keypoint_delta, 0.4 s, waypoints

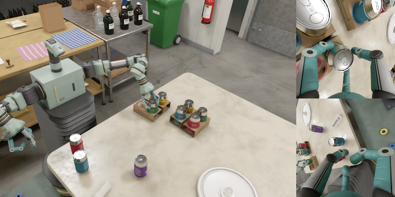R -472 858 704, 61 77 -16, -75 63 20, 10, tips 0 1 147, 17 10 108, -16 10 108. L 89 980 1169, 48 82 -33, 67 -58 -46, 57, tips 0 25 145, 39 -18 146, -37 -18 146. Base. Camera 2012, 3 63 78, 100 -5 0

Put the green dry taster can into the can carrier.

R500500500500500500500500500t500501500i500500500m500500500 L500500500520483486480517513t500523501i511490500m490491500 B500500500
